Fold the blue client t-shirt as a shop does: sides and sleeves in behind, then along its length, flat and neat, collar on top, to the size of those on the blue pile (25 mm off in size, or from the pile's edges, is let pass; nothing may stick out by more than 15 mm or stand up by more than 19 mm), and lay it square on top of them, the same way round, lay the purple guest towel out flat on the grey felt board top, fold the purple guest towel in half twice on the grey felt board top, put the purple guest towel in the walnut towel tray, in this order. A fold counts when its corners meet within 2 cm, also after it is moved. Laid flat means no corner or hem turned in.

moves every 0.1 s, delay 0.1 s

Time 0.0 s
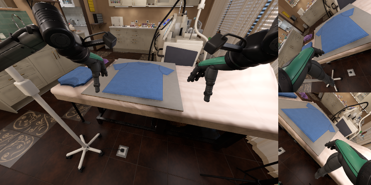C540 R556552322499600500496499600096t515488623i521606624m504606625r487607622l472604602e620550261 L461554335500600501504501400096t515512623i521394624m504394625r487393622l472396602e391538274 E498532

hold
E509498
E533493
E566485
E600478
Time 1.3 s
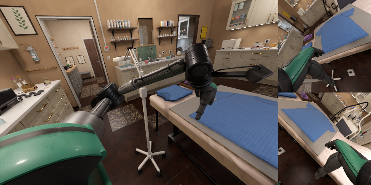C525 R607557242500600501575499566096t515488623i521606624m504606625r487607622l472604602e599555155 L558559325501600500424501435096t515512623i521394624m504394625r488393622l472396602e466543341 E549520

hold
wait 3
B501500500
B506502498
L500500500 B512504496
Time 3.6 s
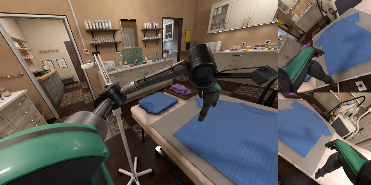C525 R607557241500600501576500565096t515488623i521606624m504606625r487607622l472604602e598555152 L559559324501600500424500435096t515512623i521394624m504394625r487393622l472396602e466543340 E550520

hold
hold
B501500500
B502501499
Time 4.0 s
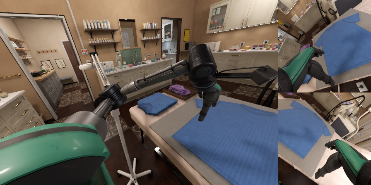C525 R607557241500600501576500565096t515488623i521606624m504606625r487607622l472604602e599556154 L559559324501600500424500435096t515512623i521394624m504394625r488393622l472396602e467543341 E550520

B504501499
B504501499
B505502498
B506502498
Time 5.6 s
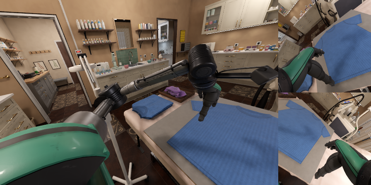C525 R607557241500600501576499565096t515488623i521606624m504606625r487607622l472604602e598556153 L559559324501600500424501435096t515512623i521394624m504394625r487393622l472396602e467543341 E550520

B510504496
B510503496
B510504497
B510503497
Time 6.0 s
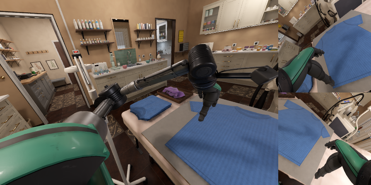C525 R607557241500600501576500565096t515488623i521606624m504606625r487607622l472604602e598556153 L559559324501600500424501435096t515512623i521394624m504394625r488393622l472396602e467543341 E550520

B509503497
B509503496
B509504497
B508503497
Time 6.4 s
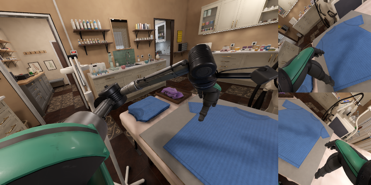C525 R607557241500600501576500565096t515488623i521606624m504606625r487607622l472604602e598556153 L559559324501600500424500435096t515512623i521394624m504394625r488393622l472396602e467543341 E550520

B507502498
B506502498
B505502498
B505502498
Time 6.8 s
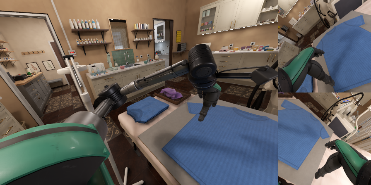C525 R607557241500600501576500565096t515488623i521606624m504606625r487607622l472604602e598556153 L559559324501600500424500435096t515512623i521394624m504394625r487393622l472396602e467543341 E550520

B504501498
B503501499
hold
B501501500
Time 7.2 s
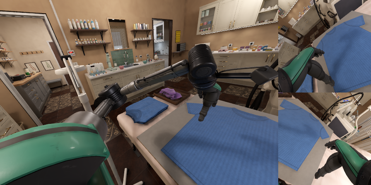C525 R607557241500600501576500565096t515488623i521606624m504606625r487607622l472604602e598555153 L559559324501600500424500435096t515512623i521394624m504394625r487393622l472396602e467543341 E550520

hold
hold
hold
hold
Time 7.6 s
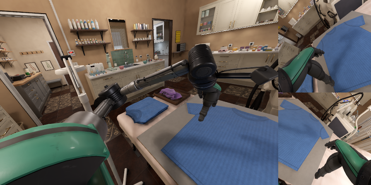C525 R607557241500600501576500565096t515488623i521606624m504606625r487607622l472604602e599556153 L559559324501600500424500435096t515512623i521394624m504394625r487393622l472396602e467543341 E550520

hold
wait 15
E494503
E473510
E440522
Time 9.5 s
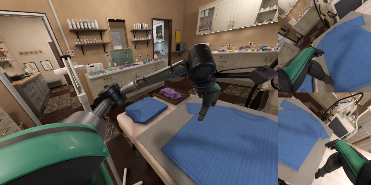C525 R607557242500600501575500566096t515488623i521606624m504606625r487607622l472604602e599555155 L558559325501600500424501435096t515512623i521394624m504394625r488393622l472396602e466543341 E549520

E405534
E378544
E366548
E370547
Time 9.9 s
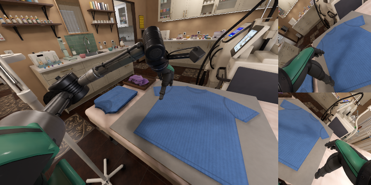C535 R594554282500600501545499589096t515488623i521606624m504606625r487607622l472604602e620552198 L518556340501600500454501411096t515512623i521394624m504394625r488393622l472396602e427540321 E527528

E391539
E425527
hold
hold
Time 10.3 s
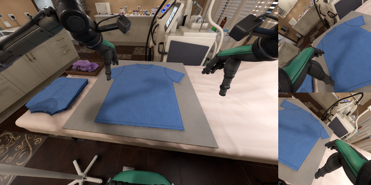C545 R563550318499600501503500600096t515488623i521606624m504606625r487607622l472604602e622548253 L469552338500600500496501400096t515512623i521394624m504394625r488393622l472396602e395536283 E502537

hold
hold
hold
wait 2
R500502500 L500502500
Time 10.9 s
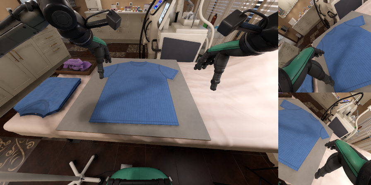C546 R560550321499600500500500600096t515488623i521606624m504606625r487607622l472604602e621548257 L466552337500600501500501400096t515512623i521394624m504394625r487393622l472396602e393536279 E500538

R500506500e499508502 L500507500e502513504
R500512501e499516505 L500513501e504525507
R500519501499500500500e499523507 L500519501499500500500e504533510
R500523502e500525506 L500522502e503534510
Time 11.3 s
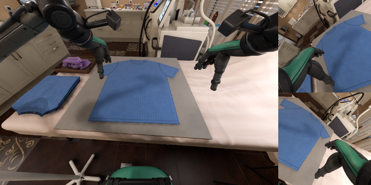C547 R560550319499600500500500600096t515488623i521606624m504606625r487607622l472604602e621548257 L466552336501600500500500400096t515512623i521394624m504394625r488393622l472396602e394538279 E500538

R500527501e501527504 L500528501e502537509
R500527500e502527503 L500528500e502537509
R500526500e502526505 L500526500e502535509
R500523500499500500500e501526507 L500523500499500500500e503533511
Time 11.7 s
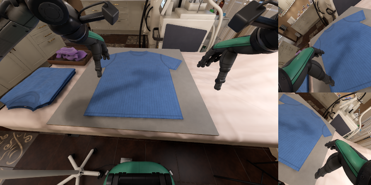C550 R560550314499600500500500600096t515488623i521606624m504606625r487607622l472604602e622547253 L465552331500600500500500400096t515512623i521394624m504394625r487393622l472396602e394541277 E500538

R500522500e500526508 L500522500e503531511
R500520500e500525508 L500520500e503530511
R500521500e501525507 L500520500e502530511
R500519500e501524509 L501519500e503529511
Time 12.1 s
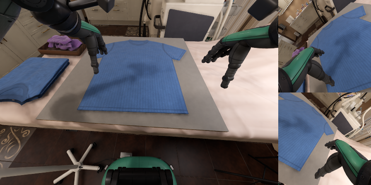C553 R560547309499600499500501600096t515488623i521606624m504606625r487607622l472604602e622545250 L465549326501600499500499400096t515512623i521394624m504394625r487393622l472396602e395542275 E500538

R500521500e501525508 L501521500e503530511
R500520500e501524508 L500520500e503529511
R500520500e501524508 L499520500e503529511
R500518500e501523510 L500518499e503527512
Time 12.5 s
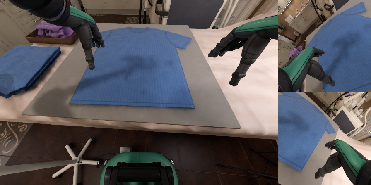C557 R560544303499600499500501600096t515488623i521606624m504606625r487607622l472604602e622543247 L466546320501600499500499400096t515512623i521394624m504394625r487393622l472396602e396542274 E500538

R500520500e501524509 L500520499e501525512
R500521500e501525509 L500521500e498522511
R500520499e501525510 L500520500e497519510
R500518499e501524510 L500518499e496516510
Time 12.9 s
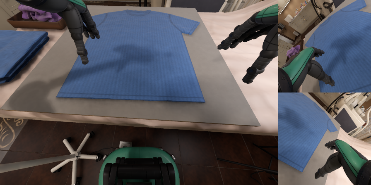C561 R560539297499600499500501600096t515488623i521606624m504606625r487607622l472604602e623540244 L466541314501600499500499400096t515512623i521394624m504394625r487393622l472396602e397540272 E500538

R500518499e501522510 L500518499e495514509
R500516499501500500500e501521511 L500515499501500500500e495513509
R500511498e500520515 L500510498e498513512
Re500511510 L500504498501500500500e500508510
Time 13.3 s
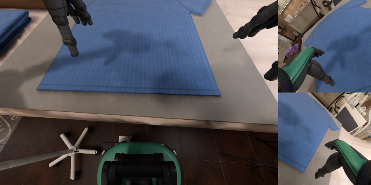C565 R560533290500600500500500600096t515488623i521606624m504606625r487607622l472604602e623536242 L466535307501600500500500400096t515512623i521394624m504394625r487393622l472396602e395532270 E500538

R500500498 L500499498e499500503
R500497498 L500497498e499497499
R500500499500500500500
hold
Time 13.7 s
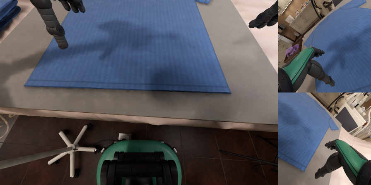C566 R560528287500600500500500600096t515488623i521606624m504606625r487607622l472604602e623534244 L466530304500600501500501400096t515512623i521394624m504394625r487393622l472396602e395529271 E500538

hold
Le497496497
Le491486492
Le487477487
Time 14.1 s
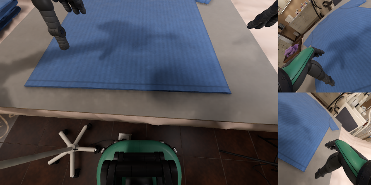C566 R560529288500600500500500600096t515488623i521606624m504606625r487607622l472604602e623534243 L466531304501600501500501400096t515512623i521394624m504394625r488393622l472396602e394529270 E500538

Le486474485
Le487474484
Le490476485
Le491477485
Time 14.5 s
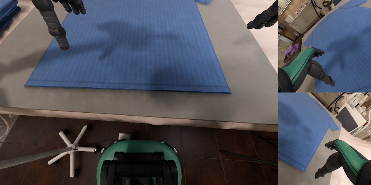C566 R560529288500600500500500600096t515488623i521606624m504606625r487607622l472604602e623534243 L466531304500600500500500400096t515512623i521394624m504394625r488393622l472396602e389519264 E500538

Le493478486
Le494479487
Le495479485
Le496482487
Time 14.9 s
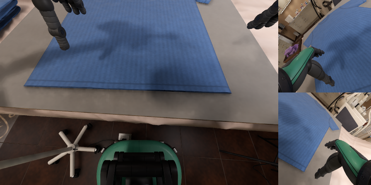C566 R560529288500600500500500600096t515488623i521606624m504606625r487607622l472604602e624534243 L466531304500600500500500400096t515512623i521394624m504394625r487393622l472396602e386509258 E500538

L499500500
hold
R499500500
hold
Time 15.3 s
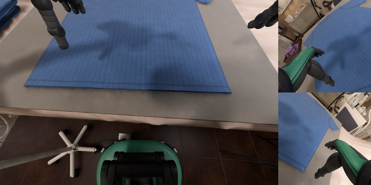C566 R560529288500600500500500600096t515488623i521606624m504606625r487607622l472604602e623534243 L465530304500600500500500400096t515512623i521394624m504394625r487393622l472396602e386505255 E500538

hold
B500500499
B500500498
hold
hold
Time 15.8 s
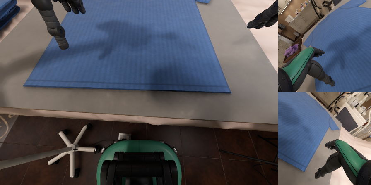C566 R560529287500600500500500600096t515488623i521606624m504606625r487607622l472604602e623534243 L465530304500600501500501400096t515512623i521394624m504394625r487393622l472396602e386505255 E500538

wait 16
E502499
E518488
E547469
E583445
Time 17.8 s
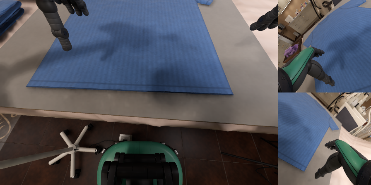C565 R561529285500600500503500600096t515488623i521606624m504606625r487607622l472604602e624534240 L468531305500600501497501400096t515512623i521394624m504394625r487393622l472396602e386505258 E502537

E612425
E627415
E624417
E604431
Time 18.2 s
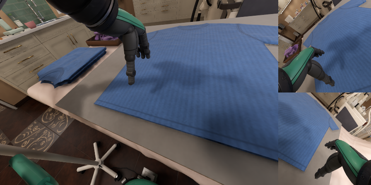C544 R578535253500600500541500591096t515488623i521606624m504606625r487607622l472604602e617540187 L499537308501600500458501409096t515512623i521394624m504394625r487393622l472396602e406511296 E527520

E569455
hold
hold
hold
